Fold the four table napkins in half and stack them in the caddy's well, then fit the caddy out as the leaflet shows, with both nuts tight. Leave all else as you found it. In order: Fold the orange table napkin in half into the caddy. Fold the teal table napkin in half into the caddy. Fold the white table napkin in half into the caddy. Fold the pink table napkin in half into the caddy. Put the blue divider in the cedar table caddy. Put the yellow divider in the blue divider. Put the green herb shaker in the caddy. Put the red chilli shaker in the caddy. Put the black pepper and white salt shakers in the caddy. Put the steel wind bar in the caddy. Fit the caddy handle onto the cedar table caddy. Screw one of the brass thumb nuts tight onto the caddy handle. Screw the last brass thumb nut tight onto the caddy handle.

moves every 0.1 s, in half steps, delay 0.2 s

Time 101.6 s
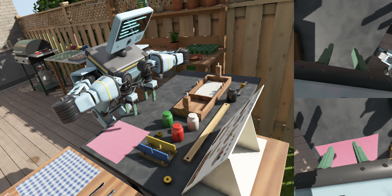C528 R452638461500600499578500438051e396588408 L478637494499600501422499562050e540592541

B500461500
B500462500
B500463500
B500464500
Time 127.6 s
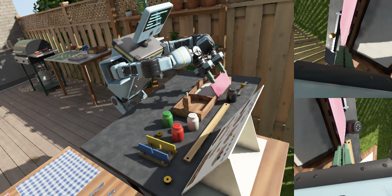C528 R582629503545582464564443449002e491581482 L608628536545582464436557551002e591589632

R475518516 L476518520
R477518517 L476518520
R476518518 L476518520
R476518518 L476518520
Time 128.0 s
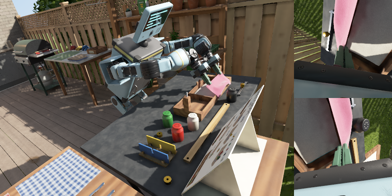C528 R576633507545582465564443449002e490582480 L602632540545582464436557551002e591591637

R474518518 L476518520
R474518518 L474518518
R474518518 L474518518
R477518517 L476518520
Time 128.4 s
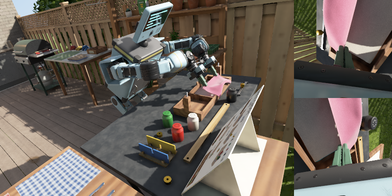C528 R571637511545582465564443449002e489584479 L597636544545582464436557551002e591593640

R476518518 L476518520
R476518518e500500500 L476518518
R477518517498500499500 L476518518
R479516515 L479516517
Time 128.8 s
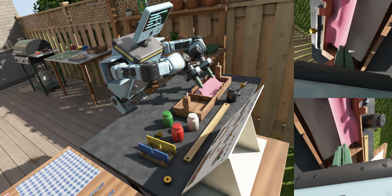C528 R566641515545582465564443449002e489585479 L592639548545582464436557551002e591595642

R482514514 L483514516
R487510511 L487510511
R492506506 L492506506
hold
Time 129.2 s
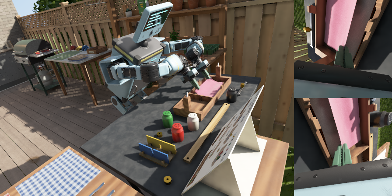C528 R562644519545582464564442449002e489586479 L588643552545582464436557551002e591597644

hold
hold
R498500499500500500512 L500500500500500500512
hold
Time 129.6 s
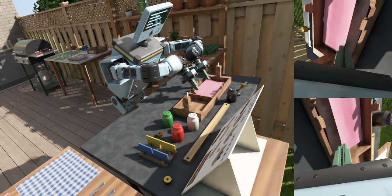C528 R561644519545582464564442449002e489586479 L587643552545582464436557551002e591597644

R500500500
hold
hold
hold
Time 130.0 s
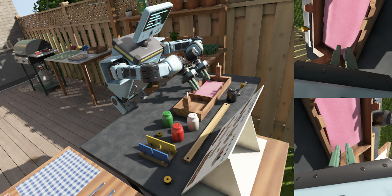C528 R561644519545582464564442449014e489586478 L587643552545582464436557551014e591597644

R497494503 L497494503e501490504
R490484508500500500503 L492484506500500500503
R487478511500500500504 L487476509500500500504
R487474511 L485474510
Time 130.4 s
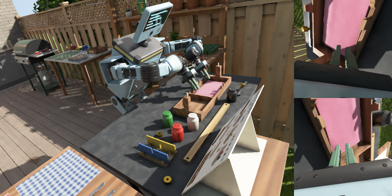C528 R560644519545582464564442449015e489586479 L587642553545582464436557551014e591596644

R485476510 L487474511
R485476508 L487474511
R490482508 L489482509
R495490505500502500503 L495492505
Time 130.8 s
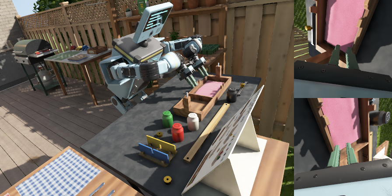C528 R557638522545582464564442449018e488583478 L584637555545582464436557551018e591594645

L500498500500500500503
hold
hold
hold
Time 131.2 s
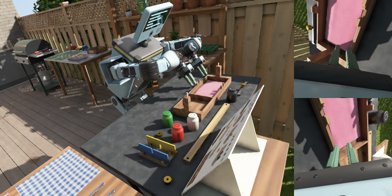C528 R556636523545582464564442449021e488582479 L583635556545582464436557551021e591592646

hold
R496494501503500503500 L497496503
R487484501507502506503 L494488507503500503504
R473470501512504509500e484480489 L489478511506500508500e499494502
R462460502515506512503e477474485 L484470514509500513505e497476497
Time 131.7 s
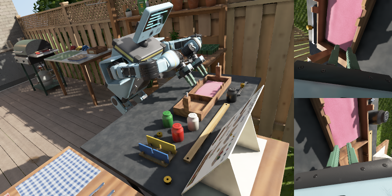C528 R555635523543583465564445447022e488581478 L582634557544583465436556552025e591592646

R452454495519510515500 L481466518510498515500e498468499
R444456487521514516500 L481466518512498516503
R441464467519518513500 L488470515510494515500
R439478450516522511500 L493478511507492512503
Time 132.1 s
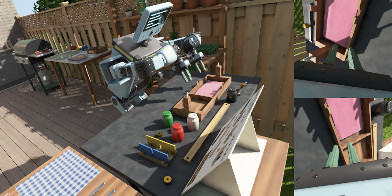C528 R545626522532591474565459436025e481577474 L579627560536589472430546555033e590587646

R437488435514526508500 L497484510503490511500
R435494426513528506500e419504453 L500486508502488509503
R434496422513530506500 L500490508502486509500
R436496424514530504503 L500490506504486509503
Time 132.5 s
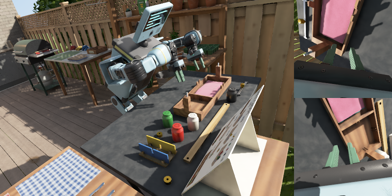C528 R533622511523595480556470423025e471578466 L578623562530592476423538552039e590585646

R436498424511530505500 L502490507504486509500
R436498423511528505500 L500488506502488509503
R437496425511528505500 L500488506501488511500
R436494424511530505500e411506486 L500490506501488511500
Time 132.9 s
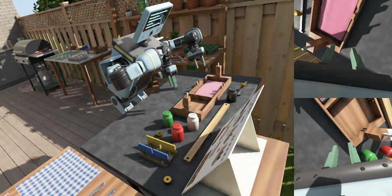C528 R518621492516598485536480409028e447581456 L578621564525595482416531544045e590584646

R436496424511530505500 L500490506502486509500
R438496423514530504500 L500490506502486509505
R440498424512530503500 L501490504502486509500
R441500420509530505500 L503490505504486509504
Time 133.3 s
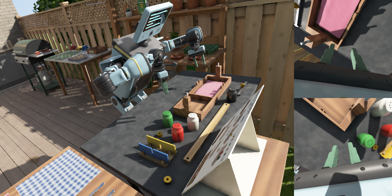C528 R504620476510599491515490402028e428584454 L578619565520597485410524535050e590583646

R446506417507528504500 L501492504504486509500
R451510412507530504500 L501496502504484509503
R459514408505530504500e456506509 L500498500504482507500
R461516407503530503500 L502500499504480507503
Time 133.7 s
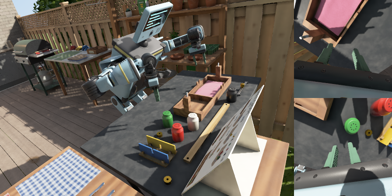C528 R493621461507600495497496400028e417586455 L578617566515598488405518527057e590582645

R461516407501530502500 L502500499504480507500
R459518406501530502500 L502498499504480509504e500492494
R459518406502530501500 L500498500504480509500
R459518406502530501503 L501498498504482507503
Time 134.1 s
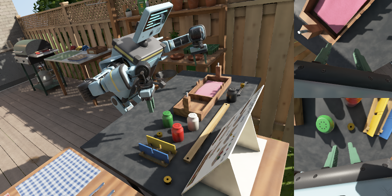C528 R483625438503600498472499404028e408588457 L578617566510599494401511512064e590581643

R461518407503530503500 L501500498504482507500
R463516407503530503500 L502498499504480509503
R467516416501526502500 L502498501504482507500
R472512428499522502500 L500498500504486507500
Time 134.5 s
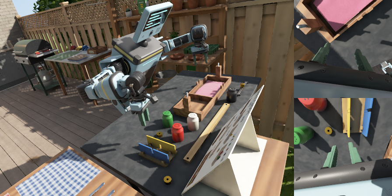C528 R475629418502600500451501413031e408590456 L579616566504600498400504497070e590581641

R479508449500516500500 L500500500503490505500
R488506470500510500500 L500500500501494502500
R495504486 L500500500
hold
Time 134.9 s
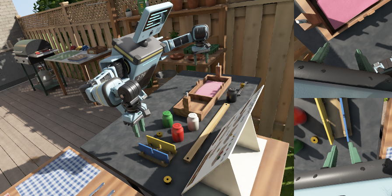C528 R470631407501600501441501419031e411590456 L579616566501600500401501490070e590581640

hold
B501500500
R500498500500502500500 B510499499
B524497498
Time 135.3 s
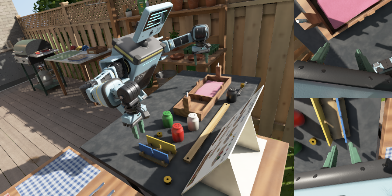C528 R469631406501600500440501420031e412590456 L579616565501600500401501489070e590581640

R505504495 B536496497
B538495497
B529496498
B513499499
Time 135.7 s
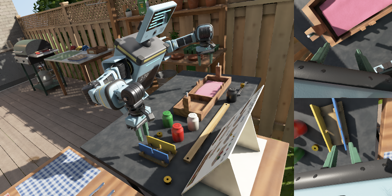C528 R478632396501600501439501421031e420590447 L588616555501600500400501490070e600581629

hold
hold
hold
hold
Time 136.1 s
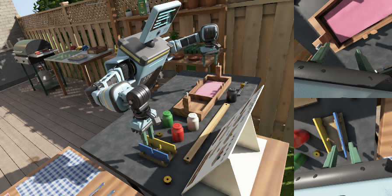C528 R479631394501600500439501421031e422590444 L590616553501600500400501490070e602581627

hold
hold
hold
hold
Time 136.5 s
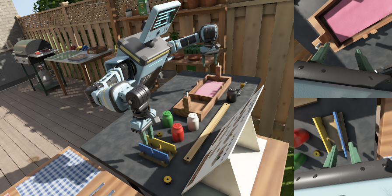C528 R479631394501600500439501421031e422590445 L590616553501600500400501490070e602581627

R502504501
R502508501500500500496
R504516499
R507524498500498500497
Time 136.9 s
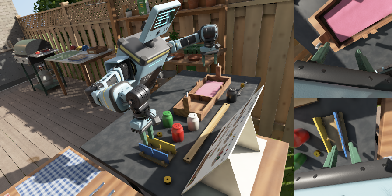C528 R479632394501600500439501421027e422591445 L590616553501600500400501490070e602581627

R507528498
R506532500499498502500
R506532500
R504532499
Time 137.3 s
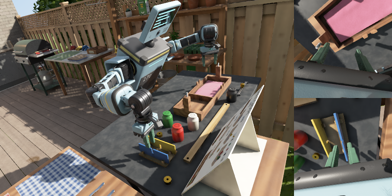C528 R481638394500600500440500420024e423592444 L590616553501600500400501490070e602581627

R502530501
R500528500500500500497
R500528500500500500497
R500524500
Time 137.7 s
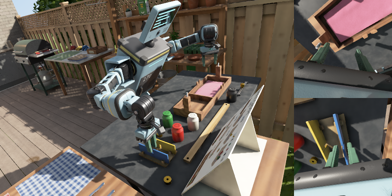C528 R481644394500600500440500420021e423594444 L590616553501600500400501490070e602581627

R500516500
R500508500
R500504500
hold
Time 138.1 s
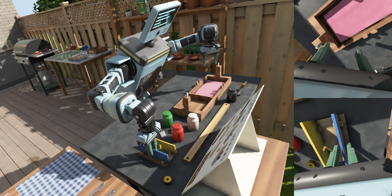C528 R481648394500600500440500420021e423596444 L590616553501600500400501490070e602581627

hold
hold
R500500500500500500479
hold
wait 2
